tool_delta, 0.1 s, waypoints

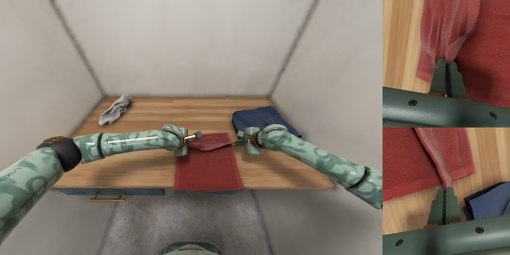R 231 503 383, -27 81 51, 0 -53 85, 2. L -17 505 378, 26 83 50, 0 51 -86, 5. Base. Head 0 46. Camera 1369, 0 72 70, 100 0 0

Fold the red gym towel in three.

R498487503503499501498 L499512503498501499498 B500500500 E502500
